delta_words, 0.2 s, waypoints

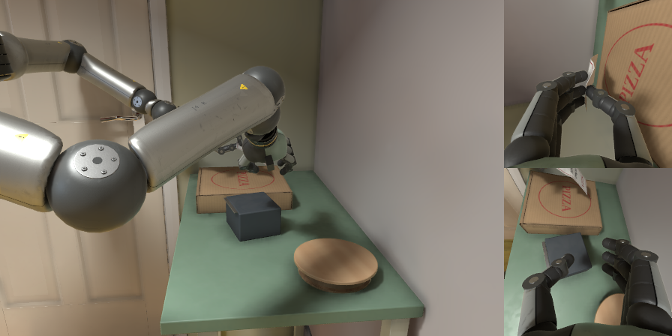R 37 252 816, 11 64 76, 97 -25 7, 43, tips 0 -31 145, 23 30 146, 0 30 147, -23 30 147. L -45 272 1099, 91 41 10, -41 91 -5, 0, tips 0 5 143, 23 -9 147, 0 -10 143, -23 -10 147. Base. Camera 440, 0 30 95, 100 0 0

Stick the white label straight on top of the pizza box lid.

R right 0 open 1t500500500i500500500m500500500r500500500 L left 1 down 13 near 2 tipleft 1t500498499i500500500m500506498r500501500 B500500500
